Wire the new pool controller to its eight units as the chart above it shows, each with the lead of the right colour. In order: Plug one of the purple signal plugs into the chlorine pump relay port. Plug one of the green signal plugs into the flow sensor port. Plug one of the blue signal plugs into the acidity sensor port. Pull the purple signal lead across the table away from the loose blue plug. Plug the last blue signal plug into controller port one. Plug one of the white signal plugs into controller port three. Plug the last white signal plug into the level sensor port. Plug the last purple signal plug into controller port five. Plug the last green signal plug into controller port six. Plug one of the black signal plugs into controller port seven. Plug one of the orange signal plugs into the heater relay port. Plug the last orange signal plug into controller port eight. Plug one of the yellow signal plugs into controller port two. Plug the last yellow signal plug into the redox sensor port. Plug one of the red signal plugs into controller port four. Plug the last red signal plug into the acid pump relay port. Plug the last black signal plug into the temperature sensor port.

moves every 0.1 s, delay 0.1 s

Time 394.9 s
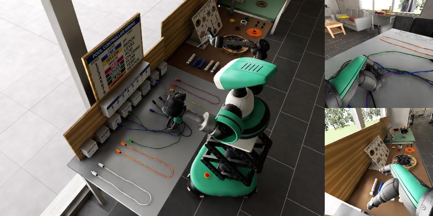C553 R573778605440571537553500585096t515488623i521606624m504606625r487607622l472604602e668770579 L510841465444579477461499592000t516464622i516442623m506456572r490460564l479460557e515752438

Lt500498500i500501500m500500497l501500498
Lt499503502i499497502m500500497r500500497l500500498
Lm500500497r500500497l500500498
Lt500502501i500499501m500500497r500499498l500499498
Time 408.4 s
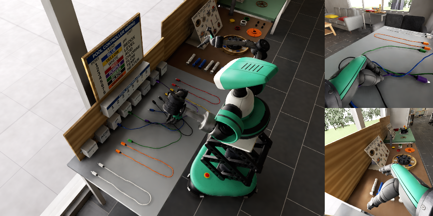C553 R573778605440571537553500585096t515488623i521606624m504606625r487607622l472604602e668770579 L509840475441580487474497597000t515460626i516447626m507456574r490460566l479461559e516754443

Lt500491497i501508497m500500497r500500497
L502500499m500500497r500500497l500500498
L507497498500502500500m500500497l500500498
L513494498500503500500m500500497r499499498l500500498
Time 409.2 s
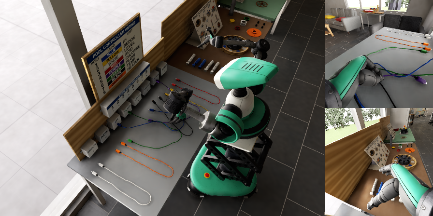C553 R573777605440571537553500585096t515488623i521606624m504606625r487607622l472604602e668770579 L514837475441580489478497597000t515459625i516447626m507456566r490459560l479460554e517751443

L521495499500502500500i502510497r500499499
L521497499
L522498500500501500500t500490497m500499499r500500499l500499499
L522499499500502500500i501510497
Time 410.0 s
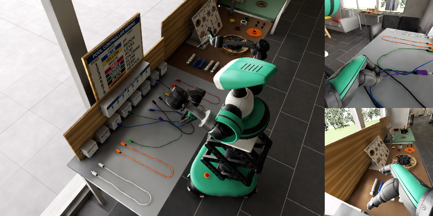C553 R573778605440571537553500585096t515488623i521606624m504606625r487607622l472604602e668771579 L534835474440580492484498599000t516460625i516448626m507455565r490457558l478459552e521750450

L522499499500501500500t500488496m500500499r500500499
L521499500500502500500l500499499
L517499500m500500499
L512499500i502512496r500499499
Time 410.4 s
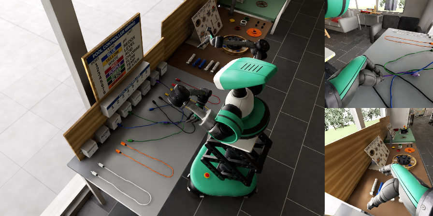C553 R573778605440571537553500585096t515488623i521606624m504606625r487607622l472604602e668771579 L543835474440580493486497599000t516460625i517448626m507455564r490457557l478459552e523751455

L506499500t500487496
hold
hold
Li502512495
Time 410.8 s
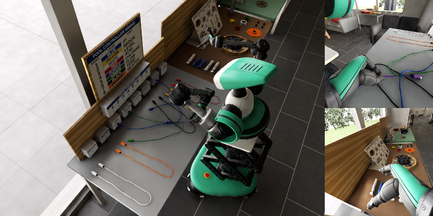C553 R573778605440571537553500585096t515488623i521606624m504606625r487607622l472604602e668771579 L547834474440580494486497599000t516459625i517449626m507455563r490457556l478458551e524751457

Lt501487495
Li502513495
Lt500486495i502514495
L497493500500501500500
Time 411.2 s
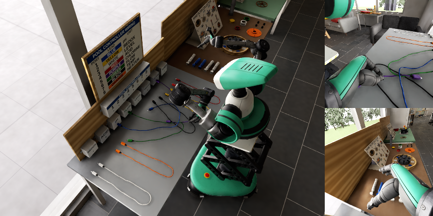C553 R573778605440571537553500585096t515488623i521606624m504606625r487607622l472604602e668771579 L547834474440580494486498599000t516459625i517448626m507455563r490456556l478458551e524751457

L494485499500502500500i502514495
L491478499500503500500
L488474499500503500500t501485495i503514495
L487471499500503500500t501485494
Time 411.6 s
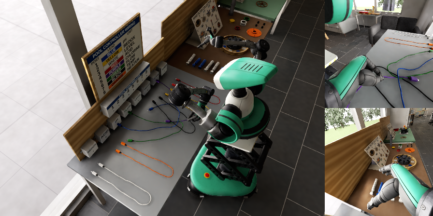C553 R573778605440571537553500585096t515488623i521606624m504606625r487607622l472604602e668771579 L545830474440580495488498599000t515459625i517449625m507455563r490456556l478458551e523748453

L487471500500503500500e502477480
L486471500500503500500t501485494i499514494e509471481
L486471499499502500500t501485495e512470481
L486472499499502500500e515470481
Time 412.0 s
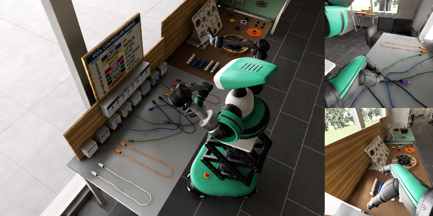C553 R573777605440571537553500585096t515488623i521606624m504606625r487607622l472604602e668770579 L538816474440580498493497600000t515458624i521450625m507455563r490456556l478458551e524738444

L485472500500502500500t502489497i500509497m500500501r500501501l501501501e519469481
L485472501500502500500t503490497i501508497m500500502e515475480
L485472500500502500500t502491497i501507497r500501502e507486480
L486474500500502500500t502496498i501503499m500501503r500501502l501501502e502492480
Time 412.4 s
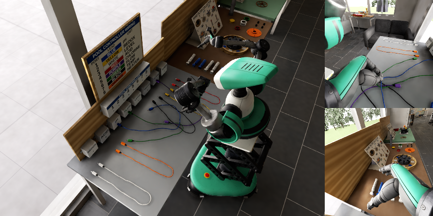C553 R573778605440571537553500585096t515488623i521606624m504606625r487607622l472604602e668770579 L532804474440580500497498600000t513458625i517449626m507455564r490457557l478459552e531726436

L487477500500502500500m500501504r500501503l501501503
L490482501t502495498i501505499r500501503
L493487500500501501500
L497493500
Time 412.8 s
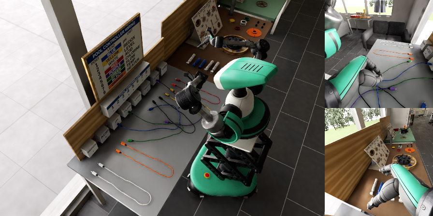C553 R573778605440571537553500585096t515488623i521606624m504606625r487607622l472604602e668771579 L526794474441580502499498600000t514458624i517447626m507456568r490459560l479460554e531724428

Lt502495498
Lt502496498i501503499
Lt501496498l500500501
hold
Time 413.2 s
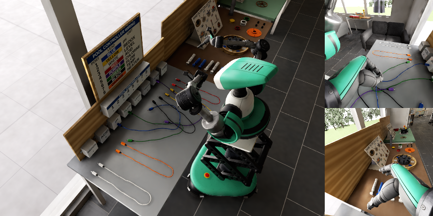C553 R573778605440571537553500585096t515488623i521606624m504606625r487607622l472604602e668770579 L525793474440580502500498600000t514460624i517449625m507456568r490459561l479460555e531723427

Lt501496499i500500499m500500501r500500501
Lm500500502l500500501
Lt501496499i500499500r500500502
Lt501496499m500500502r500501502l500501502
Li500498500
Lt501497499m500500502
Lr500500501
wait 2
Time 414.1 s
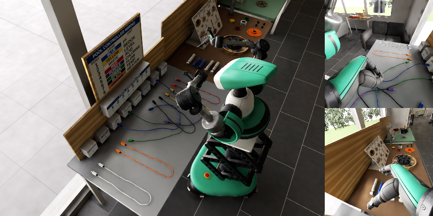C553 R573778605440571537553500585096t515488623i521606624m504606625r487607622l472604602e668770579 L525793474440580502500498600000t514461624i518450625m507456572r490460564l478461558e531723427

Lt501496498
hold
Li500499500m500500499
Lt501494498i500500499m500500498r500500499l501499499
L499500501i501500500r500500498
L494503506500499500500t501499500i500496501r500500499
L488507512500497500500t500508500i498485502m500500502r500500501l500501501
L479513522500494501500t501514500i498479502m500500504r500500502l500501502
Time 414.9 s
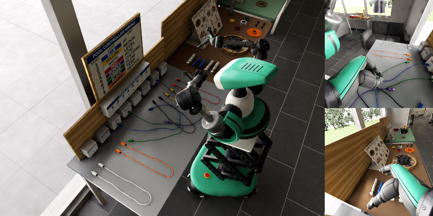C553 R573777605440571537553500585096t515488623i521606624m504606625r487607622l472604602e668770579 L524793475440580502500498600000t514461624i519450625m507456571r490460563l479460557e531724428

L471517531500492501500i497481501
L467520535500491502500i498490499r500500502l500500502e496519536
L465520536500491502500t500502500i499498498e498521537
L465520536500491502500
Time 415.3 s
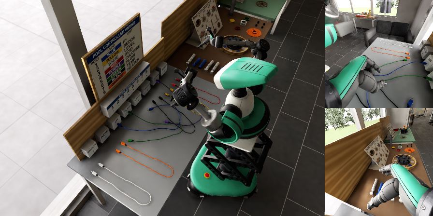C553 R573778605440571537553500585096t515488623i521606624m504606625r487607622l472604602e668770579 L513800486439579494488498599016t515474624i516431627m507456574r491460565l479461559e529730440

L465520536500492502500
L466520537500492502500
L466520537501492502500t500499500i499500500e501544538
L470524532501493502500e503548533
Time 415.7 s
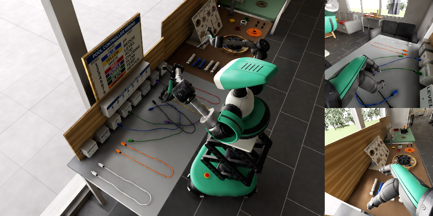C553 R573778605440571537553500585096t515488623i521606624m504606625r487607622l472604602e668770579 L498809501439578485475499597015t514474624i515432625m507456575r491460566l479461560e528743457

L476529525501495502500
L486529516
L495525508501500501500e502525509
L500521502e498519502
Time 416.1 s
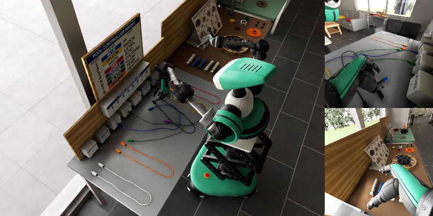C553 R573778605440571537553500585096t515488623i521606624m504606625r487607622l472604602e668771579 L488820511440577480466498594015t515474624i515432626m507456575r491460566l479461560e531762469

L500514499e497512500
L500508500
hold
hold
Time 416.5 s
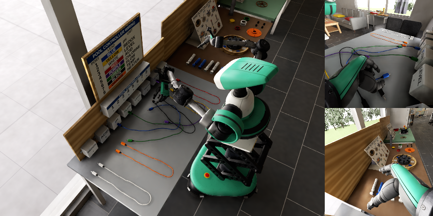C553 R573778605440571537553500585096t515488623i521606624m504606625r487607622l472604602e668770579 L488827512440577480466498594015t515474624i515432626m507456575r491460566l479461560e530768470

hold
hold
hold
L496505495
L492512489500499500500e490508492
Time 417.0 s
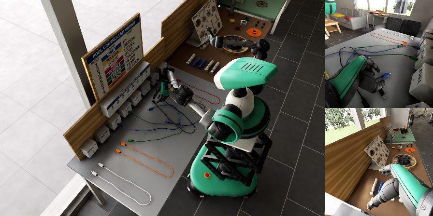C553 R573778605440571537553500585096t515488623i521606624m504606625r487607622l472604602e668770579 L488827512439577480466498594015t515474624i515432626m507456575r491460566l479461560e530767470

L489517485500498500500e486515489
L488520484500498500500e486518488
L491519488500498500500e491517492
L495516494e496515496
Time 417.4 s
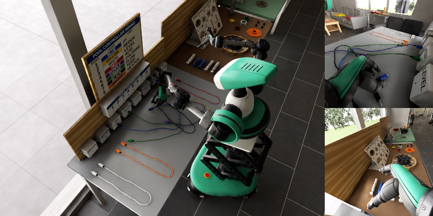C553 R573778605440571537553500585096t515488623i521606624m504606625r487607622l472604602e668771579 L484832507440577479464498593015t515474624i515432626m507456575r491460566l479461560e525772466

L498512498e499512499
L499509499e500509500
L500505500
hold
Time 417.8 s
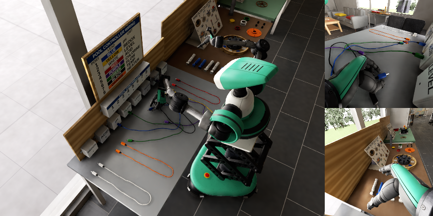C553 R573777605440571537553500585096t515488623i521606624m504606625r487607622l472604602e668770579 L482839505440577478463498593015t515474624i515432626m507456575r491460566l479461560e524778465

L500500500
hold
Li500502500
L501500498t500497500i500504500
L501500497
Li500504500
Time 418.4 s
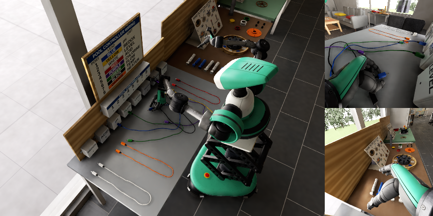C553 R573778605440571537553500585096t515488623i521606624m504606625r487607622l472604602e668770579 L482840504440577478463498593013t515473624i515434626m507456574r491460566l479461560e524778464

Lt500498500i500504500
Lt500498500i500504500
Lt500497501i500504500
Li500504500
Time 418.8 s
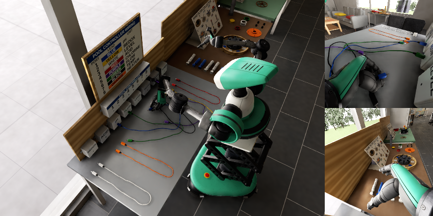C553 R573778605440571537553500585096t515488623i521606624m504606625r487607622l472604602e668770579 L482840504440577478463498593008t515470624i515438626m507456574r491460566l479461560e524778464

Lt500497500i500504500
Lt500495500i501505500
Lt501496499i501504499
Lt501490497i502509496m500500498r500500498l500500498
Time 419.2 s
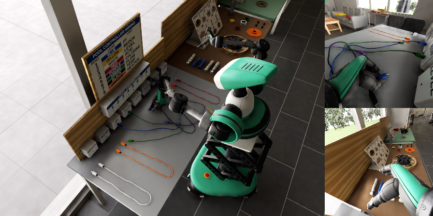C553 R573778605440571537553500585096t515488623i521606624m504606625r487607622l472604602e668770579 L482840504440577478463498593004t515468625i516441626m507456574r491460566l479461560e524778464

Lt502485495i503515494m500500497r500500497
Lt501484494i502516493m500500497l501500497
Li502516494m500500497r500500497l501499497
Lm500500497r499500497
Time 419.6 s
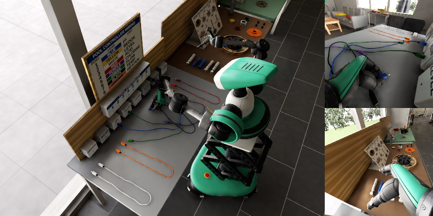C553 R573778605440571537553500585096t515488623i521606624m504606625r487607622l472604602e668770579 L482840504440577478463498593002t515466624i517442626m507456572r491460563l479461558e524778464

Lt502485495m500500497l500500498
Li503516494m500500497r500500497l500500498
hold
Lm500500497r500499497l500499498
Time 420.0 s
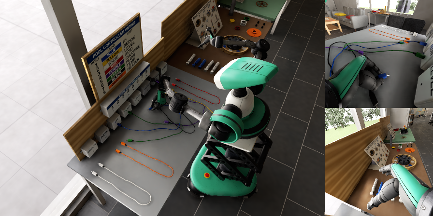C553 R573778605440571537553500585096t515488623i521606624m504606625r487607622l472604602e668770579 L482840504440577478463498593002t514466624i516443625m507456568r490460560l479460555e524778464

hold
L500499500t503485496m500500497r500499498l500499498
L501492499
L502483498
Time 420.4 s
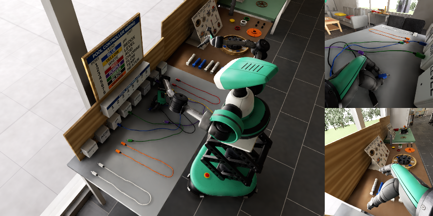C553 R573778605440571537553500585096t515488623i521606624m504606625r487607622l472604602e668770579 L482840504440577478463498593002t514466624i517443626m507456565r490459558l478459552e524778464

L503469497t503485495m500499498r499499499l500499499
L504457496
L505449495
L505447495
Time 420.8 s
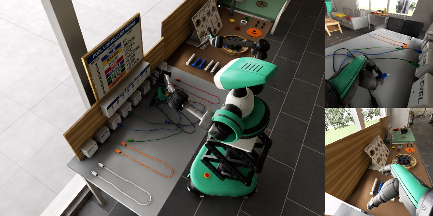C553 R573778605440571537553500585096t515488623i521606624m504606625r487607622l472604602e668770579 L484825503440577479464497593002t515466624i517443626m507455563r490458556l478458551e523767462

L505446495
L505446494
L501449488499502500500e516457489
L495453480499506500500e510460479
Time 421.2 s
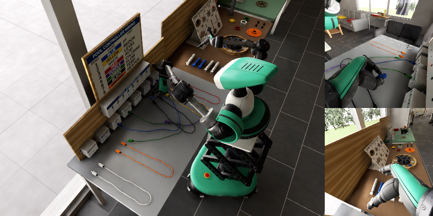C553 R573778605440571537553500585096t515488623i521606624m504606625r487607622l472604602e668770579 L486802501439577479464497593003t515466624i517443626m507455563r490458556l478458551e527748459

L488464471500511499500
L481477463500515500500
L477491459500517500500
L476499459500518500500
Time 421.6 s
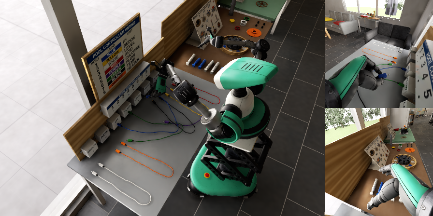C553 R573778605440571537553500585096t515488623i521606624m504606625r487607622l472604602e668770579 L479789488436576490482498598003t515466624i517443626m507455563r490458556l478458551e529732445

L476502461500518500500e489495444
L475503461500518500500e487505440
L475504461500518500500e485516435
L476504461500519501500e486528432
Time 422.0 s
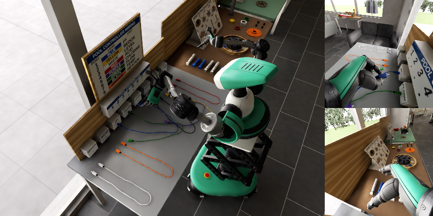C553 R573778605440571537552500585096t515488623i521606624m504606625r487607622l472604602e668770579 L468790472435576508509498600003t515466624i517443626m507455563r490458556l478458551e525729420

L476503463500519501500e490537431
L475504463500518501500e496543434
L472504465501518501500e503545440
L470503469501517501500e508543449
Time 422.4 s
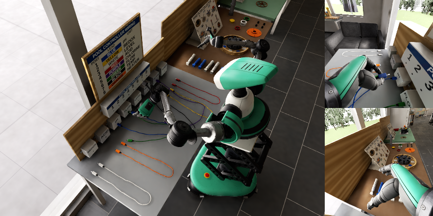C553 R573777605440571537552500585096t515488623i521606624m504606625r487607622l472604602e668771579 L457791456439575525536499593003t515466624i517443626m507455563r490458556l478458551e521744391

L468503482500512501500e503531474
L467501500500506501500e495515499
L472501510500502501500
L480501512
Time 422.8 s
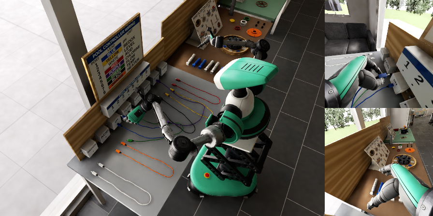C553 R573777605440571537553500585096t515488623i521606624m504606625r487607622l472604602e668770579 L446791450443575533549499587003t515466624i517443626m507455563r490458556l478458551e522757379

L488499509
L494499505
L497500502
L498500502
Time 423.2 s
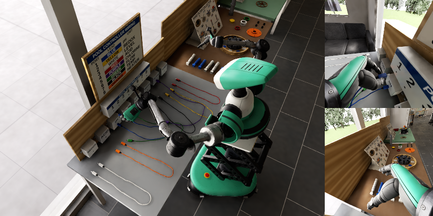C553 R573777605440571537553500585096t515488623i521606624m504606625r487607622l472604602e668771579 L439792454442575533550499587003t515466624i517443626m507455563r490458556l478458551e519756384

hold
hold
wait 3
L497497501500501500500t504485495r500499499
L495494502500502500500
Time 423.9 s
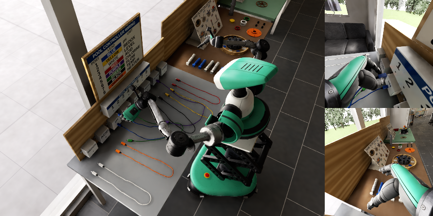C553 R573778605440571537553500585096t515488623i521606624m504606625r487607622l472604602e668771579 L439792454442575533550499587003t515466624i517443626m507455563r490458556l478458551e519756385

L495493502499502500500
L496494502499502500500
L497496501
hold
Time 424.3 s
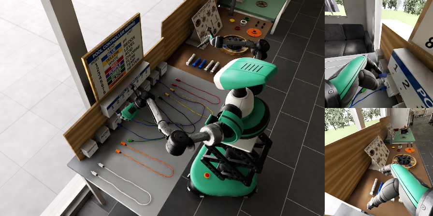C553 R573778605440571537553500585096t515488623i521606624m504606625r487607622l472604602e668771579 L437790455443575534552500586003t517466624i517443626m507455563r490457556l478458551e518755386

hold
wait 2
L500500500t501485495
hold
L499500501500502500500
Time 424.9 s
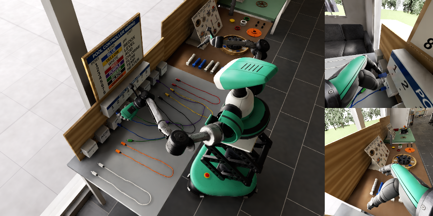C553 R573778605440571537553500585096t515488623i521606624m504606625r487607622l472604602e668771579 L437789455443575534552500585003t517466624i517443626m507455563r490457556l478458551e518755386

L499499501500503499500
L498499501499503499500
L498499501499504499500
hold
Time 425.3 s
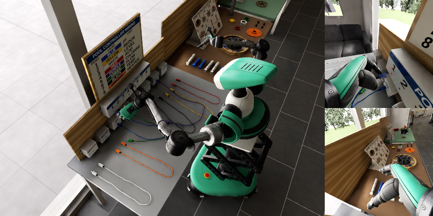C553 R573777605440571537553500585096t515488623i521606624m504606625r487607622l472604602e668771579 L436789456446576536556500583003t517466624i517443626m507455563r490457556l478458551e519755385

L499500500500502499500
L498500501
L497500501
L497499502
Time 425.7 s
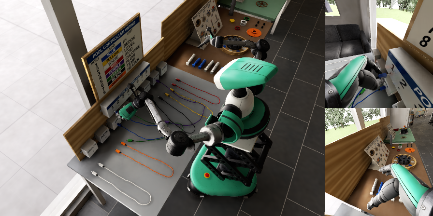C553 R573777605440571537553500585096t515488623i521606624m504606625r487607622l472604602e668771579 L435789456447576537558500582003t517466624i517443626m507455563r490457556l478458551e519755385

L497499503
L496500504500499500500
L496500503
hold
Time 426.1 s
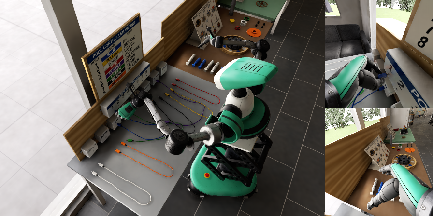C553 R573777605440571537553500585096t515488623i521606624m504606625r487607622l472604602e668771579 L434789457447577537557500582003t516466624i517443626m507455563r490457556l478458551e518755387

hold
hold
hold
hold
L496501504499495501500t502481493i503520492r500500501
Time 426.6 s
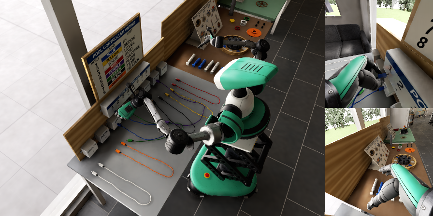C553 R573777605440571537553500585096t515488623i521606624m504606625r487607622l472604602e668771579 L434789457447577537557500582003t516466624i516443626m507455563r490457556l478458551e518755387

L494501506499491501500t504470486i506530484m500500501l501500501
L494501507499492501500t506464482i508536479
L495501507499495500500t507464481
L495502507500497500500i508537478r500499499l500500499
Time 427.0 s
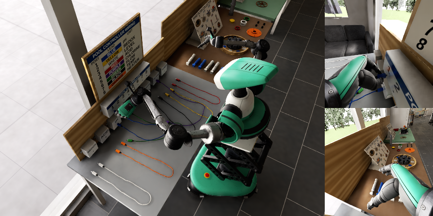C553 R574777605440571537553500585096t515488623i521606624m504606625r487607622l472604602e668771579 L432789458443577530549501587001t513465624i516443625m507455563r490457557l478458552e516753392

L495502507500498500500t508465482m500500499
L494503506500499500500
L494503506500499501500
L495502504
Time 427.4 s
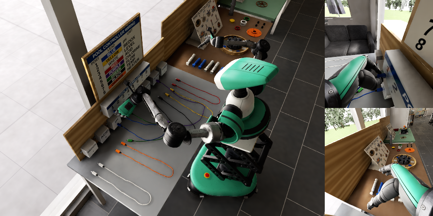C553 R574777605440571537553500585096t515488623i521606624m504606625r487607622l472604602e668771579 L432789459442577529546501589000t513464623i516442626m507455563r490457556l478458551e515753396

L496501503
hold
hold
hold
L498501502500502500500t510466483
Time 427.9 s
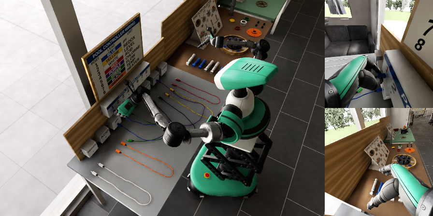C553 R574777605440571537553500585096t515488623i521606624m504606625r487607622l472604602e668771579 L431789459442576528545502589000t513464623i516442626m507455563r490457556l478458551e515753396

L499501501500503500500
L499500499501505500500
L499500499501506499500
L500499499
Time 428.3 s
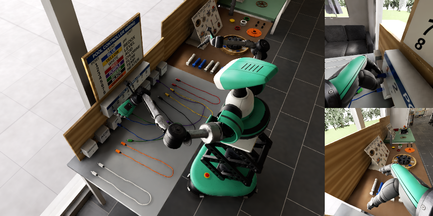C553 R574777605440571537553500585096t515488623i521606624m504606625r487607622l472604602e668771579 L432789459444576531549501587001t514464624i516442626m507455563r490457556l478458551e515753394

L501499499
hold
hold
hold
Lt503481493i503521491
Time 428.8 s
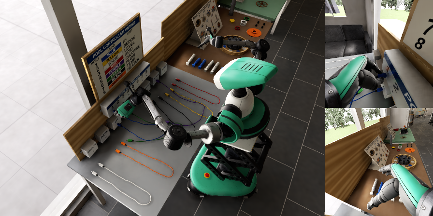C553 R573778605440571537553500585096t515488623i521606624m504606625r487607622l472604602e668771579 L432789459445577533551501586001t515465624i516442626m507455563r490457556l478458551e516754392

L499500500t499500500i500500501
Lt499501500i497499500
Lt500501500i491497500
L500500500t501501499i497498499
